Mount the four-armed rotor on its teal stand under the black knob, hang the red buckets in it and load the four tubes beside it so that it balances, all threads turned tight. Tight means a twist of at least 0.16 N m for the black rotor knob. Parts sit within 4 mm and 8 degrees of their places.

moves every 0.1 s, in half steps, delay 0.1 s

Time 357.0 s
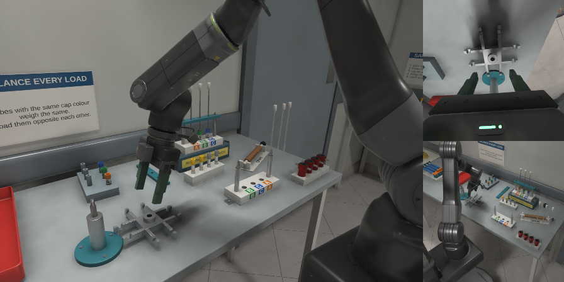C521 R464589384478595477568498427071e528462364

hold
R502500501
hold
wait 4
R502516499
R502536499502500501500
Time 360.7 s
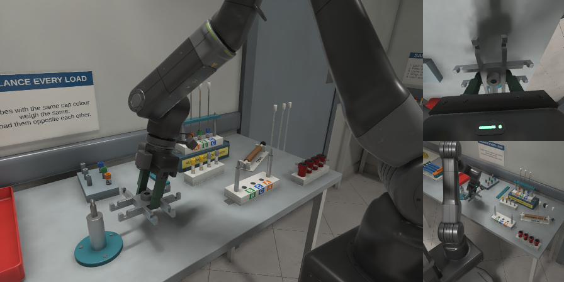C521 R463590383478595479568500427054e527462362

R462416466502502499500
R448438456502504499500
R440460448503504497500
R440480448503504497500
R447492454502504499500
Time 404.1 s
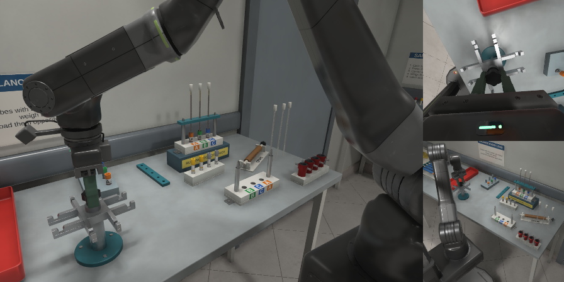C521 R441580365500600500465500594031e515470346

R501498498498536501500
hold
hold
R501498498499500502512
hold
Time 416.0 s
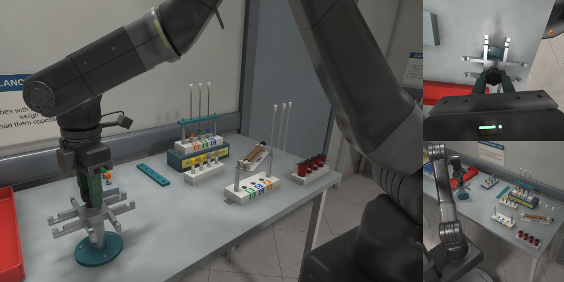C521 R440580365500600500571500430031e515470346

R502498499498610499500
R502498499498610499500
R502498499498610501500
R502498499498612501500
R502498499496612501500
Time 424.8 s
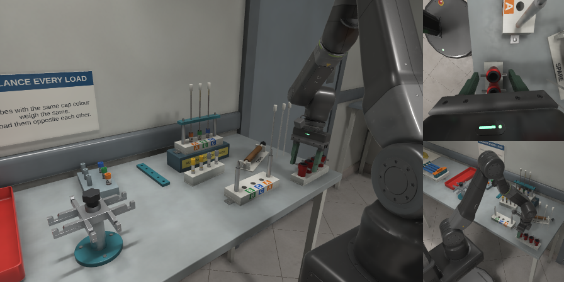C521 R579599449488599488430500571067e578462406

R499502498
R499498498502500501460
R501498498502500501460
R501498498500500500460
R501498498500500500460
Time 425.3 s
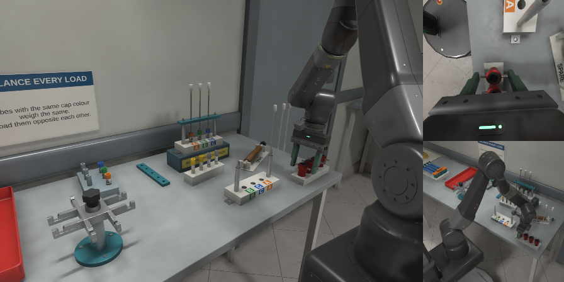C521 R579600448488599489430500571057e578463407

R499498498500500500490
R499498498500500500490
R501498498500500500490
hold
hold
hold
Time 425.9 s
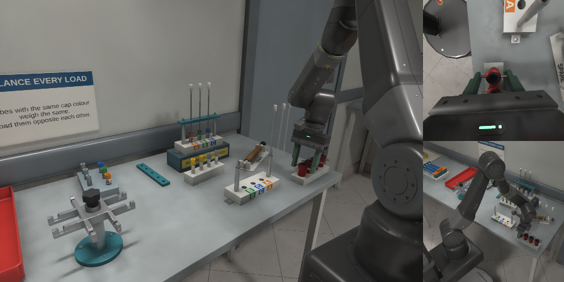C521 R579600448488599488430500572057e578463407

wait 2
R499474498
R497446497
R493418490502500499500
R485406479506500500500
R468410460510502501500
R450428442514502502500
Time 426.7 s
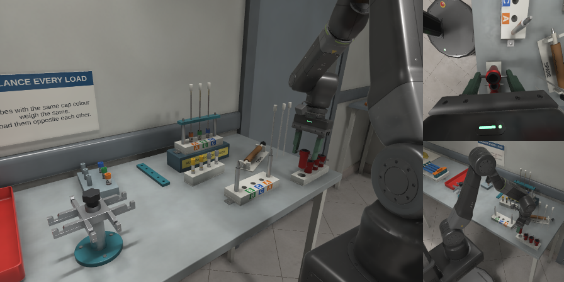C521 R576582446488599492430498572057e579452387

R437452430518502501500
R432470425520502502500
R429484422520504504500
R425492420517504505500
R422494422515502504500
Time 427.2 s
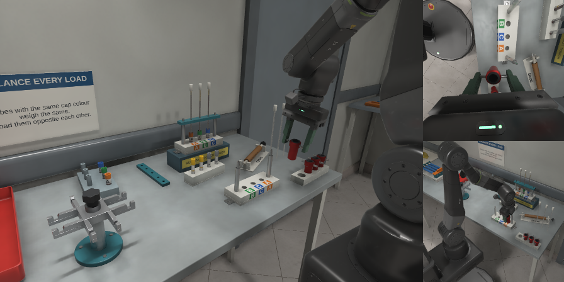C521 R561573429488599508432486572057e578444364

R419494425513502506500
R415496426509502507500
R412496429506500508500
R408496434502500507500
R405496438498500508500
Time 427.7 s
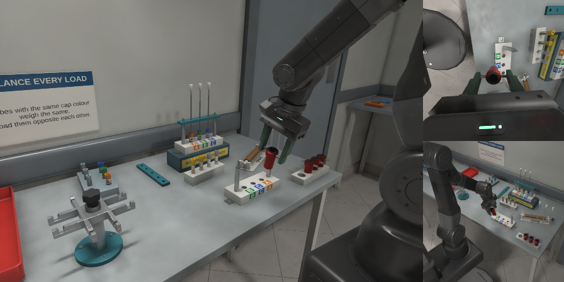C521 R537571407483597520434474571057e580442349

R403498439494500507500
R400498442491500508500
R398496448490500506500
R397496452489500503500
R394496455489500503500
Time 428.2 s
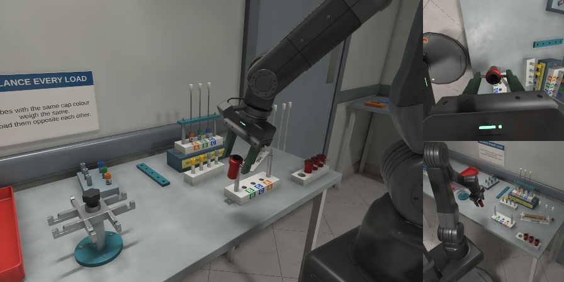C521 R510570391479597515436475573057e570443349

R393498459487502501500
R393498466486502498500
R392496469487500496500
R393496474485500494500
R394496476485500494500
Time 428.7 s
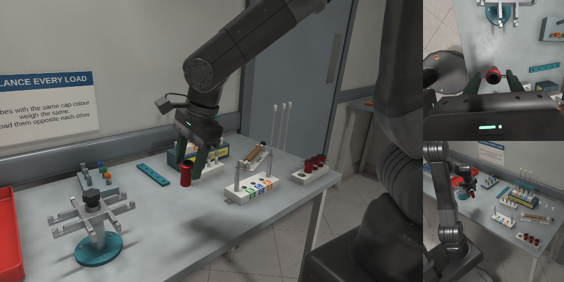C521 R484570382480598505437483575057e555447350

R394496478485500494500
R398500477485500494500
R416518482487500494500
R437536486491500495500
R467548493
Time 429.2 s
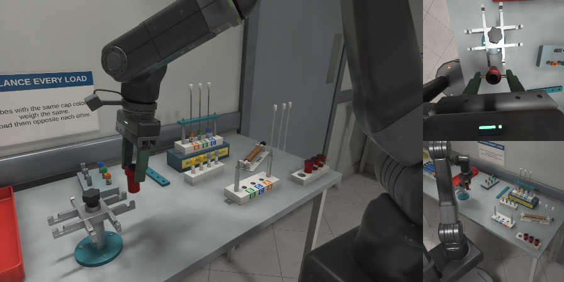C521 R457571376487599492436498577057e533457352

R492550498
R504540501499500502500
R504526501
hold
R502502499
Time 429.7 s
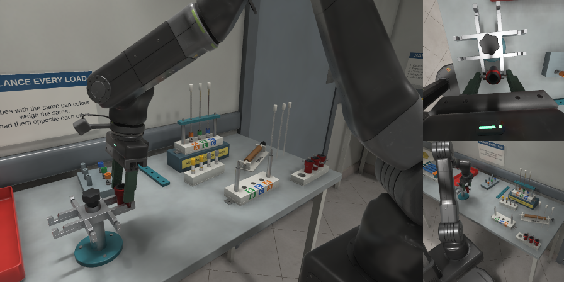C521 R452583375488599490436500577057e524463354

hold
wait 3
R504496501
hold
R504498501
hold
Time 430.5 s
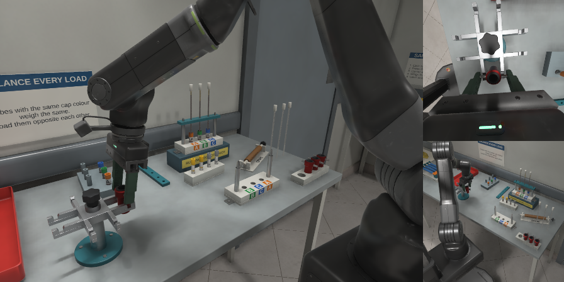C521 R453583375488599490436500577057e524463354

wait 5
R504500499
R504504499500498500500
R504508499
R502510499500498500500
R502510499500498500500
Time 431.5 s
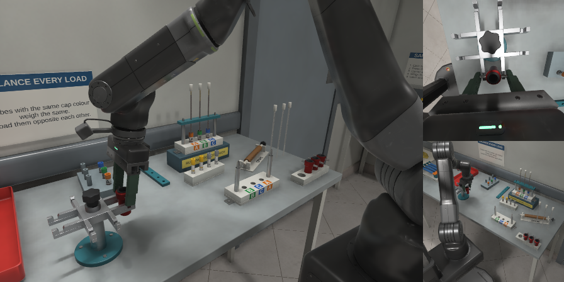C521 R453585375488599490435500576057e523464354

R502510499
R504510501
R502510501
R502510501
R502508499
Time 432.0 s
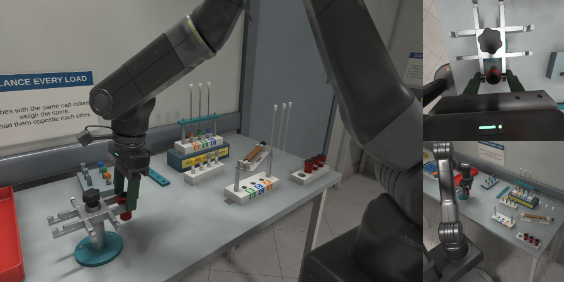C521 R453588375488599490434500575057e522465354

R502508499
R502498501
hold
hold
hold
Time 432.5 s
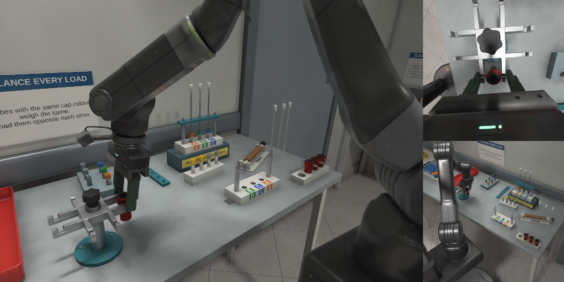C521 R453588375488599490435500576057e522465354

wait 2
R502486499
R502474499
R502472499
R504480499
hold
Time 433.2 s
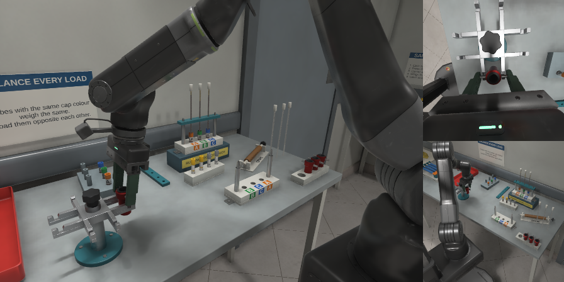C521 R453584375488599490435500576057e524464354

R502496501
hold
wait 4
R502500499
R502504499
R501508498
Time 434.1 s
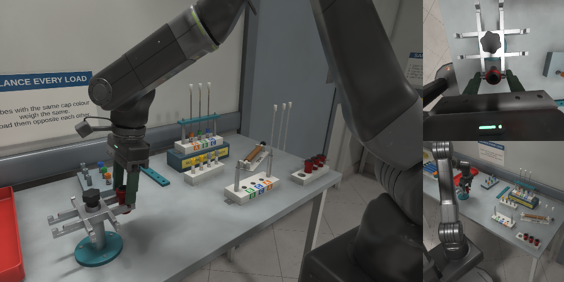C521 R453583375488599490435500576057e524463354

R501510498
R502510501
R502510501
R502510499
R502510499
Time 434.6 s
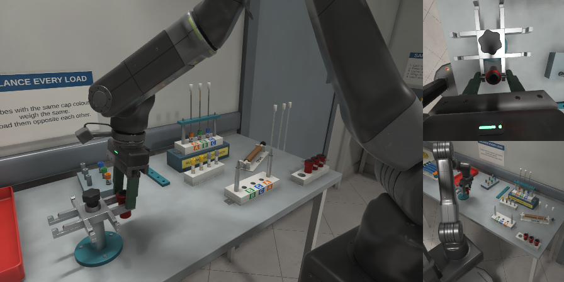C521 R453587375488599490435500576057e522465354

R502508501
R502508501
R502508501
hold
hold
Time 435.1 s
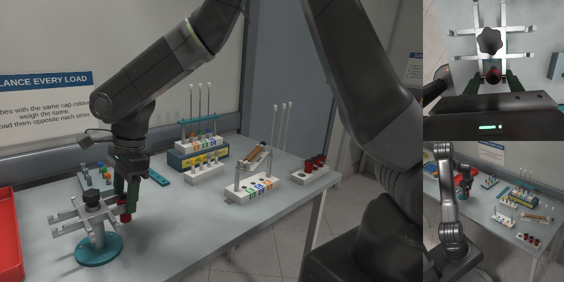C521 R453589375488599490435500576057e521466354

hold
R502498499500500500511
hold
hold
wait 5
R502474501
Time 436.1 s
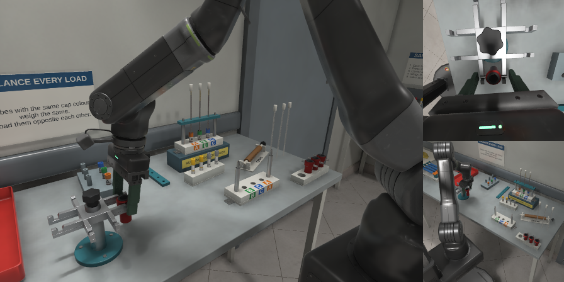C521 R453589375488599490435500576068e521466354

R508450502
R531434517505502504500
R557434535511502505500
R578446549514502508500
R588464556514502508500
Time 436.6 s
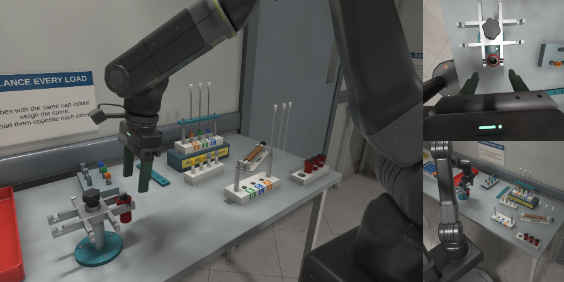C521 R463575381484599496436493576068e536456354

R591474559517500507500
R593476560517500507500
R594478558515502506500
R596480558515502504500
R596482558514502502500
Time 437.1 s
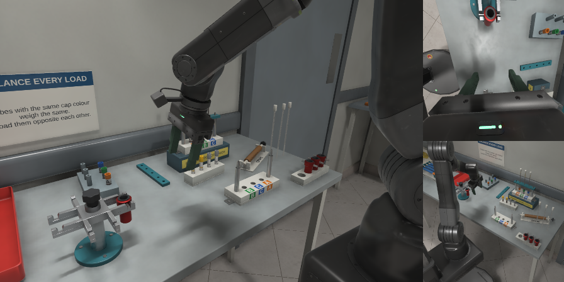C521 R488568398478597510437478575068e556447354

R595486560512502501500
R595490560511502499500
R598492559509502496500
R598496559510502494500
R598500559508502494500
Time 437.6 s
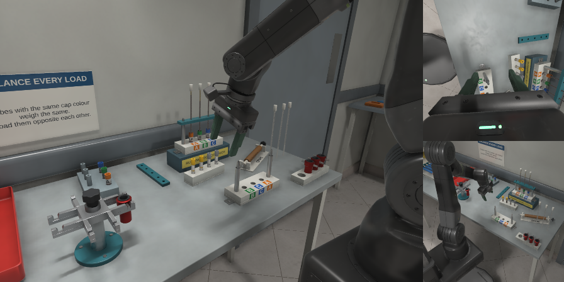C521 R511566412478596519438472574068e568444354

R598504559507502491500
R598506559505502489500
R598510559503502488500
R598512557502502486500
R598516557500502485500
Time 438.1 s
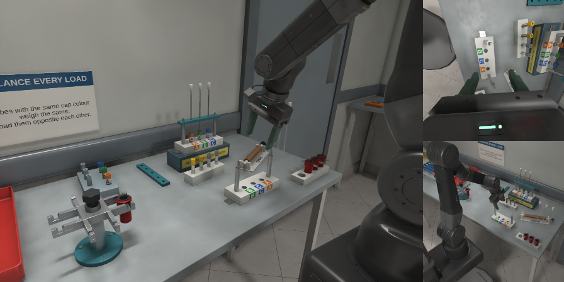C521 R540568429488596523437474573068e574444359

R598520557499504483500
R601524556497504480500
R599526555495502480500
R599526555495502480500
R597528555496504478500
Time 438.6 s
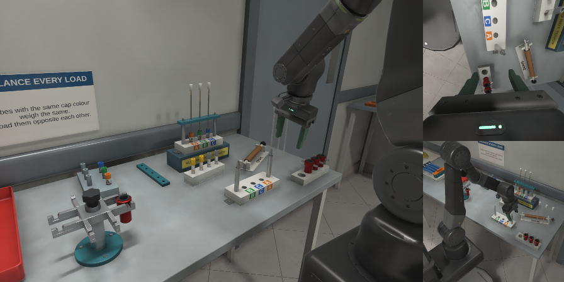C521 R564573442502598520435486575068e574446369

R588528550495502480500
R577530545495502482500
R559534533498502487500
R542536522498502491500
R522530510500500494500
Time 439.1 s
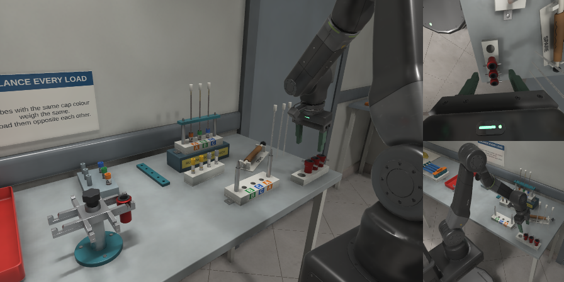C521 R585583454517597516436499577068e575453389

R507524504
hold
R501502498
hold
hold
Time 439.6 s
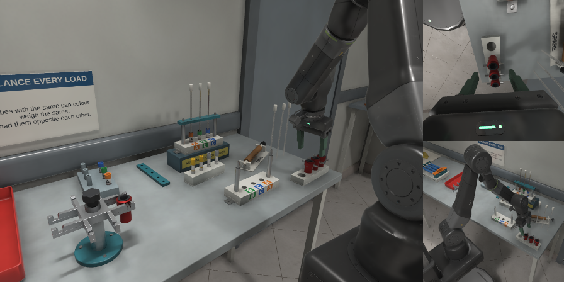C521 R586586455518597516435500576068e575454392

hold
hold
R499500498
hold
R499500498
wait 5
R504520501500496500500
R507542504500492500500
R507552506498492499500
R503550503
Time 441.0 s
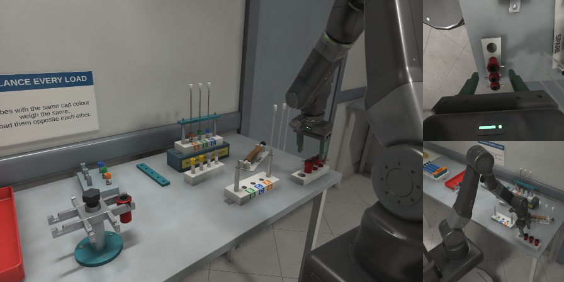C521 R587591455518597516433500575068e574457396

R500538500500498500500
R501524498
R501510498
hold
hold
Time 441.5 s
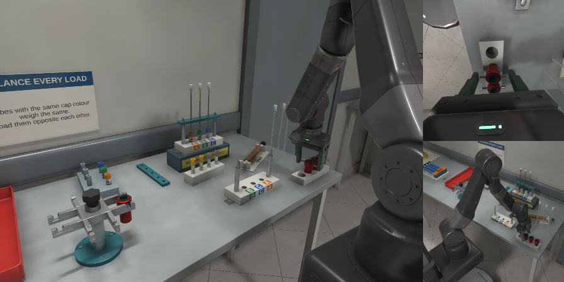C521 R587600456518597516432500573068e573462404

R501498496500500500460
R501500498500500500460
R501500498500500500460
R499498498500500500460
R499498498502500501490
R501498498502500501490
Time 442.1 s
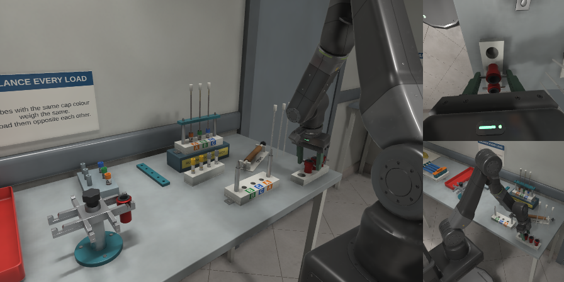C521 R587600456518597516432500573057e573462404

R501498498500500500490
hold
hold
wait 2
R501476498
R501448498
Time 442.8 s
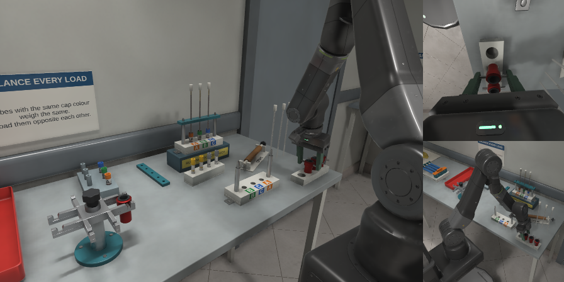C521 R587600456518597516432500573057e573462404

R494420492
R484404483
R466404472
R451416459
R436432447
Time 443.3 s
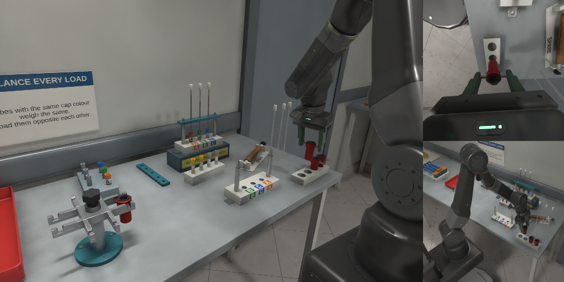C521 R583580453517597516432500573057e575451385

R428446438
R423460434
R422468432
R418474431499500502500
R416476430499500504500
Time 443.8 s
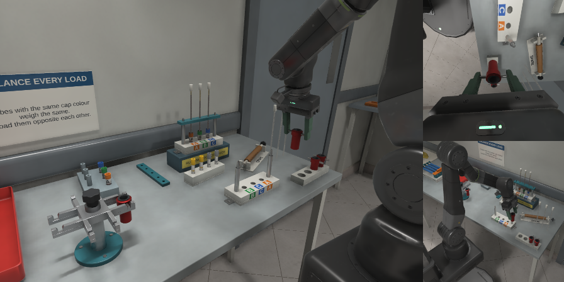C521 R562565435518597517432500573057e575444361

R413478434500500508500
R410482437499500512500
R407486438499498516500
R402490441498498522500
R400492442499500527500
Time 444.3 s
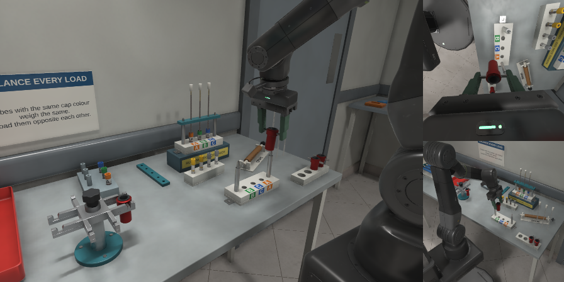C521 R538560417509598517431493572057e576443352

R399494446498500529500
R397494446498500529500
R396494448499500527500
R399496446497500524500
R399496444496498522500
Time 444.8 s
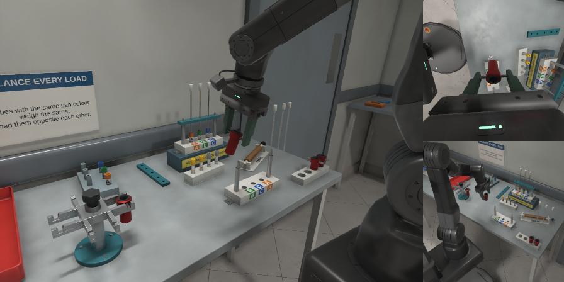C521 R511558403485598516435478573057e575443349

R399494446495500517500
R401494447496500513500
R401494445495500511500
R401494445493500509500
R403496445495500503500
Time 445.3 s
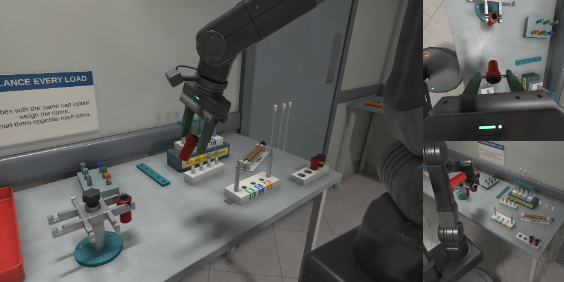C521 R485557388473596513438473573057e564444348

R405496446497502497500
R408496445496502493500
R409496447497502489500
R411496448499502483500
R413496448502502478500
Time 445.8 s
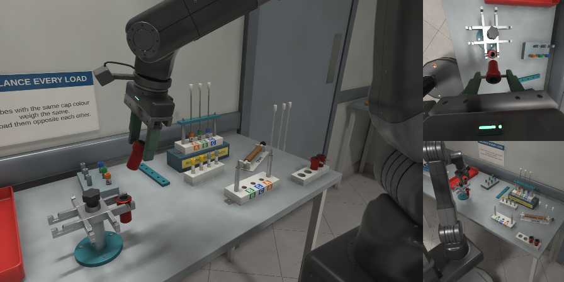C521 R459556373480598510437479575057e544451345

R415496447503504474500
R419500448504504470500
R424512452504502470500
R429528457504502472500
R443546465502502478500
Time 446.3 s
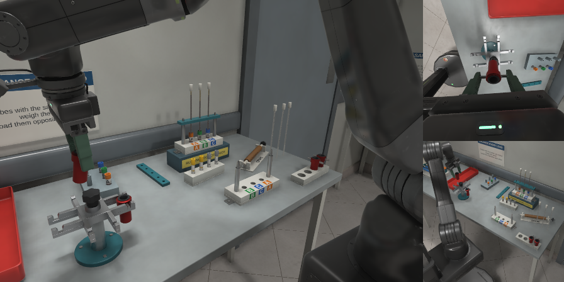C521 R438556360505599514436492576057e521465340

R459562476502502484500
R477570485501502490500
R490572493
R499564498500500500500
R502554499
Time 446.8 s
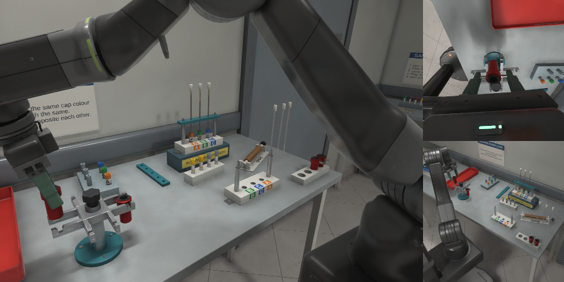C521 R428575354519597515437500577057e502484336

R502538499
R502524501
R502510501
hold
hold
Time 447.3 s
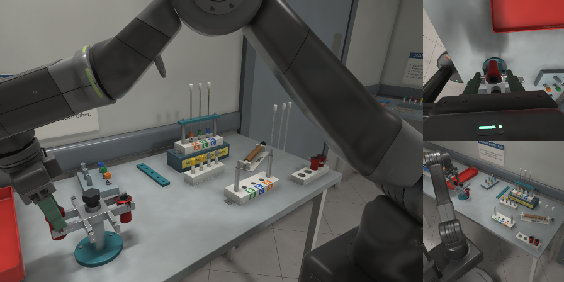C521 R428583354519597515437500577057e501486336

hold
hold
R504498501
hold
R504496501
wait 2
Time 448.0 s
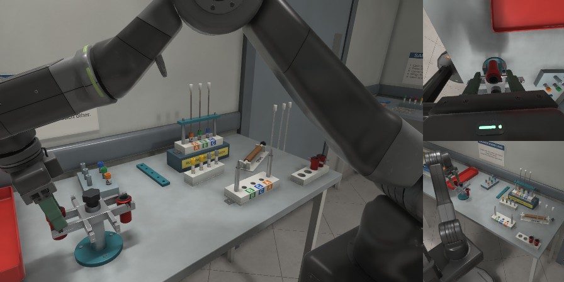C521 R428583354519597515437500577057e501486336

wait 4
R502502501
R502506501500496500500
R501508502500494500500
R499508502
R502510501
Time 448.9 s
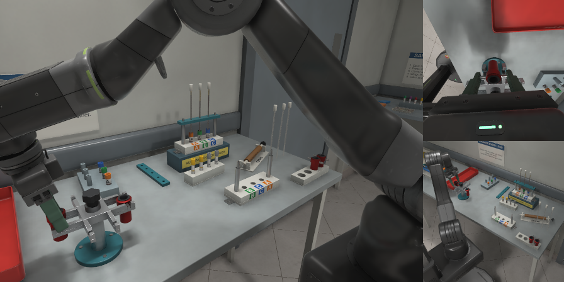C521 R428584355518597516435500576057e500487336

R502514501
R502498501
hold
hold
hold
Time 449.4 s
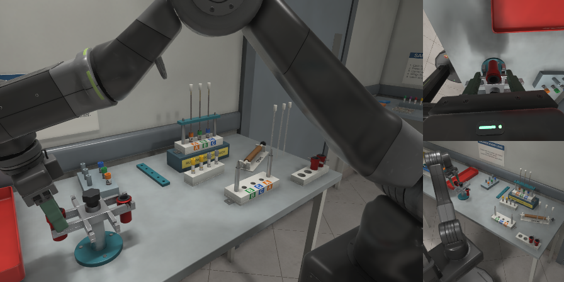C521 R428584355518597516435500576057e500487336

hold
hold
R502494501
R502490499
hold
hold
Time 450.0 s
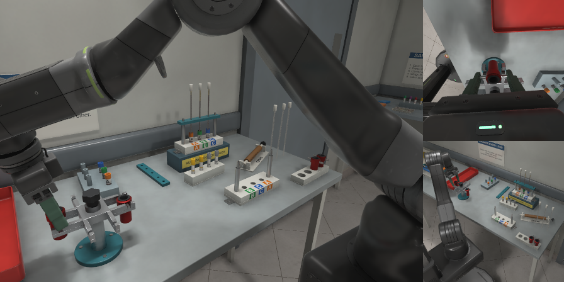C521 R428583355518597516435500576057e501486336

R502498501
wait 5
R502500501
R502504501
R502508501
R502510501
R502510501
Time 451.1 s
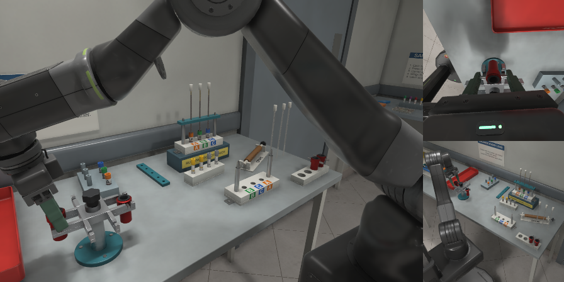C521 R428584355518597516435500576057e500487336

R504510501
R504510499
R502510499
R502510499
R502508501
